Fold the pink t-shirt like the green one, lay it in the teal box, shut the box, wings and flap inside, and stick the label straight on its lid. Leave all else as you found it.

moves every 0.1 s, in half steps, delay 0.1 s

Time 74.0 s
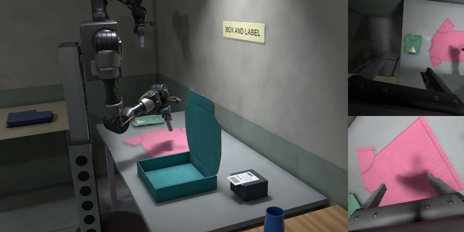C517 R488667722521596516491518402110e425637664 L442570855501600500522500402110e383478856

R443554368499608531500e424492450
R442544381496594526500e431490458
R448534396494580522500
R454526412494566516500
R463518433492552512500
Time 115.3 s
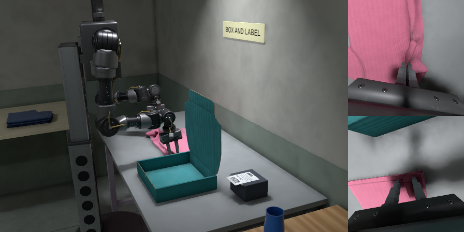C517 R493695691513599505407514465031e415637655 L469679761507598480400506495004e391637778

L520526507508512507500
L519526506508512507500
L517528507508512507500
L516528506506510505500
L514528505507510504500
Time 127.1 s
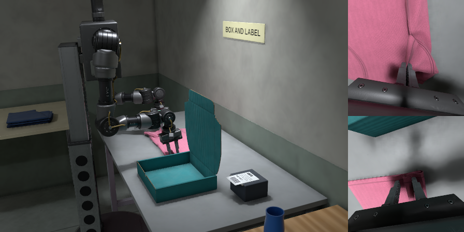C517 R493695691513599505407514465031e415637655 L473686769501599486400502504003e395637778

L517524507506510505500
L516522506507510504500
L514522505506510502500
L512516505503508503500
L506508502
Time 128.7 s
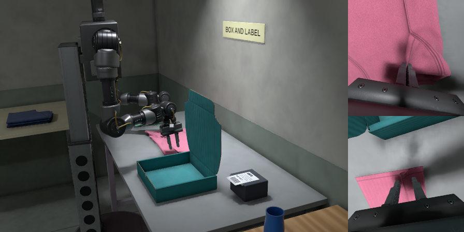C517 R494685692512599497407510465031e423637649 L478692771496600492401497514003e402637781

R542470528490500502496
R553474533490502502500
R559476536490500502500
R562482533492500501500
R560488529492500501497
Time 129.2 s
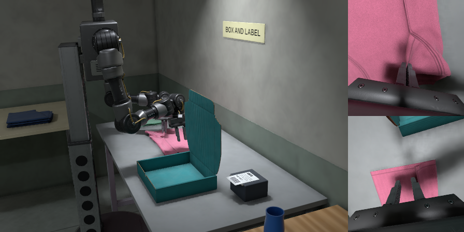C517 R506678700511599489407506464027e440636654 L478692771496600492401497514003e402637781

R558494524493502502500
R555496522497504503500
R554498518500504503500
R552498516500504503500
R550500512497504503500
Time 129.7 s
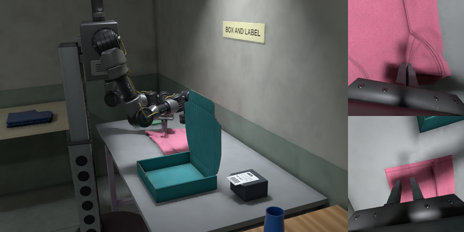C517 R519677705509598485406503466024e454632664 L478692771496600492401497514003e402637781

R549500511497504503497
R547500507500504503500
R542498507
R526498504500502500500
hold
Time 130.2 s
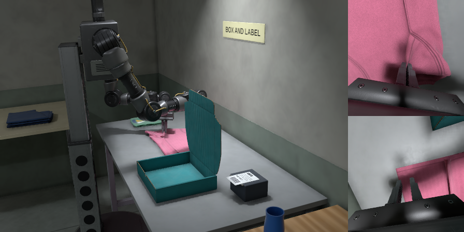C517 R531677708506599484405500469021e464627671 L478692771496600492401497514003e402637781

R500500500500500500500
hold
hold
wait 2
L502498504501500498500
L502496507501498498500
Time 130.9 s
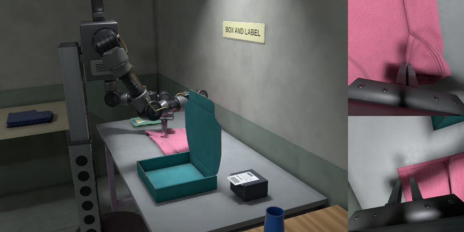C517 R532677708505598484405500469021e465626672 L478692771496600492401497514003e402637781

L504496511501496498500
L502496513500496500500
L504498514501496498500
L504498514501496498500
L504500514501494498500
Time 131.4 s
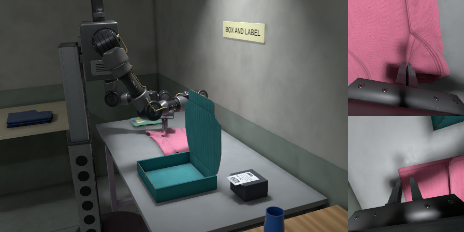C517 R532677708505598484405500469021e465626672 L479691774498600493401498510003e402637782

L504500514501494498500
L502504513501494498500
L502506513501494498500
L502506510
L503506508501496498500
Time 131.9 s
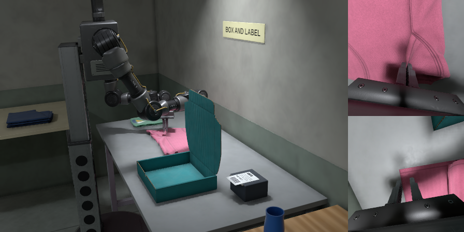C517 R532677708505598484405500469021e465626672 L479692777499600493400499505003e402637782

hold
hold
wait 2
L503500500500500500510
L507500501500500500519
L508500499
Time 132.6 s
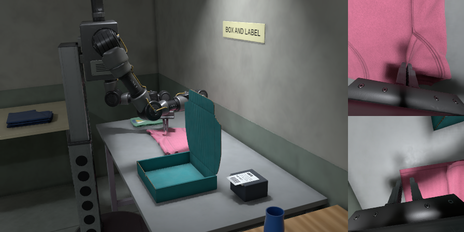C517 R532677708505598484405500469021e465626672 L480693778500600494400500503003e402637783

L508500499500500500511
L504496498
L501490498
L500478500498500499500
L502468501497500497500
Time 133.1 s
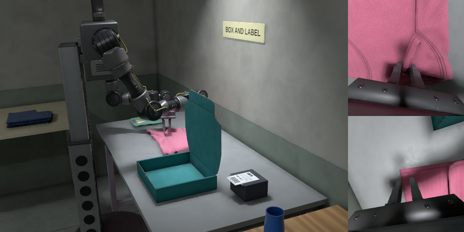C517 R532677708505598484405500469021e465626672 L482692778500600494400500503024e404637783

L502460501497500497500
L504460501498500496500
L507462501498500496500
L510464501497502495500
L519468503498502493500
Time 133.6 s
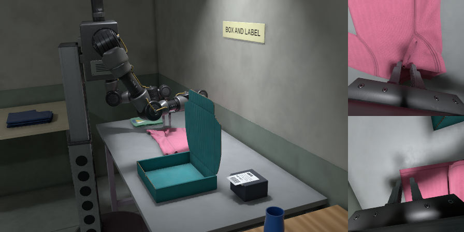C517 R532677708505598484405500469021e465626672 L482683778503600492400503503024e404637784

L529468507501502490500
L542470510501502490500
L550472512499504489500
L556476512499504489500
L558480513501502490500
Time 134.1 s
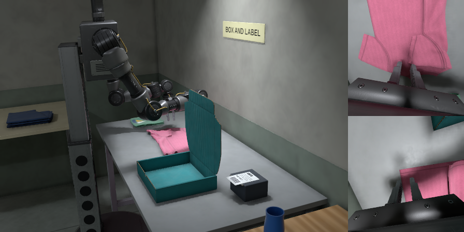C517 R532677708505598484405500469021e465626672 L490675780510599491401511506024e408636783

L559486512501502490500
L556490512501502490500
L553494509499504492500
L549498508502504494500
L549500505502504494500
